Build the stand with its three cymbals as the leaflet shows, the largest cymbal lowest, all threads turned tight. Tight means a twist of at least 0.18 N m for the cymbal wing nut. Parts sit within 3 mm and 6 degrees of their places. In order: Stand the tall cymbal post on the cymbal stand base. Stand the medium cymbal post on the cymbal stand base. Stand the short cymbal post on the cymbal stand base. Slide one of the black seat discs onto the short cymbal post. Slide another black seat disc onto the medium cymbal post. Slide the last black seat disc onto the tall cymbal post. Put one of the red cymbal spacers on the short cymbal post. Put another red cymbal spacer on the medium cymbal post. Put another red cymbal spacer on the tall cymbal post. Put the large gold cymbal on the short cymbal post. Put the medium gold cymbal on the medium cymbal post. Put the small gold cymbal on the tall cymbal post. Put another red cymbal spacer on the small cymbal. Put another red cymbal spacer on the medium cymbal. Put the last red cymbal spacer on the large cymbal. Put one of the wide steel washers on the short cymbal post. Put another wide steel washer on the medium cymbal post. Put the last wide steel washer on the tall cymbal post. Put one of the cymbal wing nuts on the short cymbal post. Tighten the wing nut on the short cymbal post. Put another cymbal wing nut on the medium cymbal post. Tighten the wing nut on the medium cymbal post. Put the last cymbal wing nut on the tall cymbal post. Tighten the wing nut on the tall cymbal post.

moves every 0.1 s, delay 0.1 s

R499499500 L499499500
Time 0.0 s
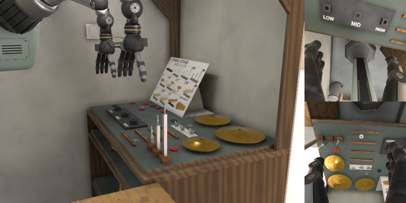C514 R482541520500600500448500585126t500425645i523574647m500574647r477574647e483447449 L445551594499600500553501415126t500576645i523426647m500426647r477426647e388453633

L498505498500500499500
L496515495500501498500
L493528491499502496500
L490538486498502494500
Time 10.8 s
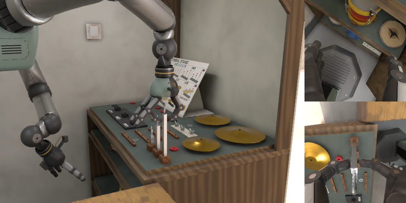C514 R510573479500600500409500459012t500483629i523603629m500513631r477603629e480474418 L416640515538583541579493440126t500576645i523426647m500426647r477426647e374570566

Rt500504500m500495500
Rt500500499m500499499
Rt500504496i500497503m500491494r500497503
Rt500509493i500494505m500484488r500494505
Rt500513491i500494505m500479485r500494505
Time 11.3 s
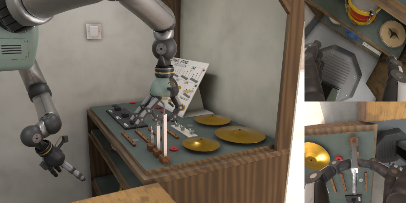C514 R510573479500600500409500459007t500485628i523602630m500510630r477602630e480474418 L416640515538583541579493440126t500576645i523426647m500426647r477426647e374570566

Rt500512493i500494505m500481487r500494505
Rt500513493i500494505m500480487r500494505
Ri500494505r500494505
Ri500493505m500479486r500493505
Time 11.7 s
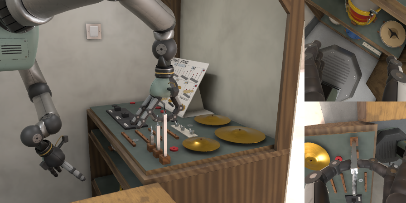C514 R510573479500600500409500459006t500486628i523595636m500510630r477595636e480474418 L416640515538583541579493440126t500576645i523426647m500426647r477426647e374570566

Ri500496503r500496503
hold
hold
R499491501
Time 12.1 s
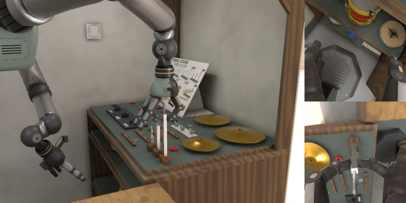C514 R510573479500600500409500459006t500486628i523590640m500510630r477590640e480474418 L416640515538583541579493440126t500576645i523426647m500426647r477426647e374570566

R499483501
R499480501
R500479502
R509480512
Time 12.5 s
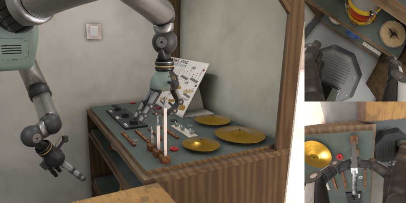C514 R510566479500600500409500459006t500486628i523590640m500510630r477590640e479472417 L416640515538583541579493440126t500576645i523426647m500426647r477426647e374570566

R518481523
R524482533499501501500
R527481540e518482546
R526482544e516484550
